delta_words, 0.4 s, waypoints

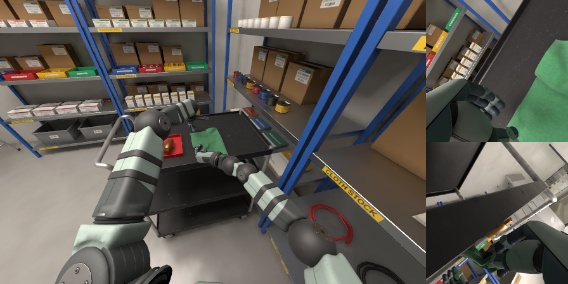R -53 458 506, -18 12 98, -95 22 -20, 0, tips 11 38 105, 19 42 105, 1 41 106, -11 39 102. L -113 463 690, -4 100 2, 9 2 -100, 28, tips 13 -19 105, 18 -60 106, 3 -59 106, -11 -61 102. Head 32 39. Camera 1360, 0 63 77, 100 0 0

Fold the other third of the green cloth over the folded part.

R left 4 down 1 away 1 tipright 2t504523491i497486493m502491495r500500500 L left 7 down 6 near 2 tipaway 1 ccw 9 tipright 2 open 1t500500500i500500500m500500500r500500500
